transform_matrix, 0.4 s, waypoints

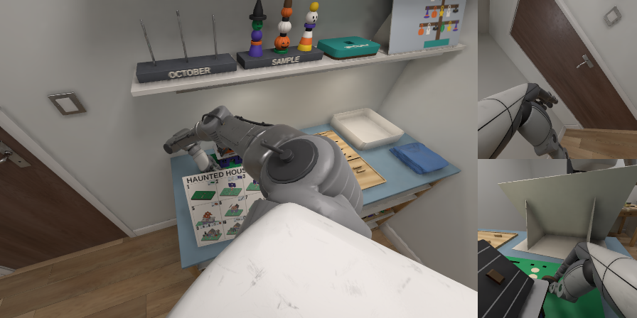R 483 -513 859, -41 -44 -80, -74 67 1, 0, tips 17 41 134, 17 61 135, 7 49 68, -11 46 60. L 520 354 1042, 46 0 -89, -89 0 -46, 104, tips 9 10 133, 25 -112 135, 6 -113 135, -11 -113 131. Base. Head -58 47. Camera 97 -67 1571, 36 -58 -73, -85 -53 0
right matrix: -0.533 -0.741 -0.408 0.483 -0.599 0.671 -0.436 -0.513 0.597 0.012 -0.802 0.859; gripper: 0.000; thumb: 0.017 0.041 0.134; index: 0.017 0.061 0.135; middle: 0.007 0.049 0.068; ring: -0.011 0.046 0.060
left matrix: -0.004 -0.886 0.464 0.520 -1.000 0.005 0.000 0.354 -0.002 -0.464 -0.886 1.042; gripper: 0.104; thumb: 0.009 0.010 0.133; index: 0.025 -0.112 0.135; middle: 0.006 -0.113 0.135; ring: -0.011 -0.113 0.131
base: 0.000 0.000 0.000
head: -1.014 0.821

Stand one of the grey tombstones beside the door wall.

right matrix: -0.533 -0.741 -0.409 0.482 -0.599 0.672 -0.435 -0.512 0.597 0.013 -0.802 0.860; gripper: 0.004; thumb: 0.016 0.035 0.134; index: 0.016 0.068 0.135; middle: 0.007 0.049 0.070; ring: -0.011 0.045 0.062
left matrix: -0.004 -0.885 0.465 0.520 -1.000 0.005 0.001 0.354 -0.004 -0.465 -0.885 1.042
